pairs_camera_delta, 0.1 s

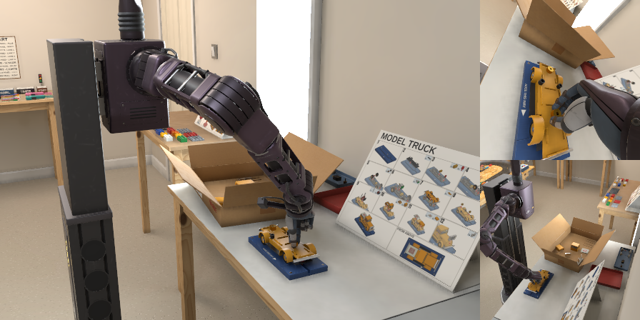R 131 196 1171, 1 96 28, 19 -28 94, 9, tips 12 27 104, 20 48 105, 4 49 106, -9 36 47, -18 35 43. Base. Camera 575, -1 -96 -28

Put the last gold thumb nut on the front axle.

position x=-1 y=+1 z=-1 rotation rx=+0.1 ry=-1.0 rz=-0.3 grip=-9 thumb thumb_x=+0 thumb_y=+6 thumb_z=-2 index index_x=+0 index_y=-3 index_z=-1 middle middle_x=+0 middle_y=-3 middle_z=-2 ring ring_x=+0 ring_y=+0 ring_z=+0 little little_x=+0 little_y=+0 little_z=+0 | base forward=+0 left=+0 turn_left=+0.0
